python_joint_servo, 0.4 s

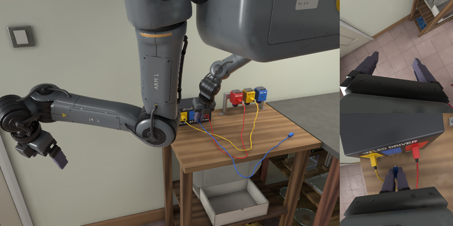R joints 52 27 -98 68 -30 -33 -52, 548 -172 65, 41 1 -91, -20 -98 -9, 12. L joints 9 -8 53 105 51 -106 26, 334 483 203, 37 -20 -91, -75 -64 -16, 94. Torso joints 626. Base. Camera -403 440 663, 80 -39 -45, -45 -89 -2
right.servo_j([0.915, 0.467, -1.707, 1.178, -0.521, -0.578, -0.909])
right.gripper.move(0.012)
left.servo_j([0.159, -0.148, 0.926, 1.834, 0.887, -1.849, 0.461])
left.gripper.move(0.094)
torso.move(0.626)
base.move(0.000, 0.000, 0.000)

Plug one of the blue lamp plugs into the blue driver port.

right.servo_j([0.931, 0.425, -1.694, 1.072, -0.531, -0.517, -0.938])
right.gripper.move(0.000)
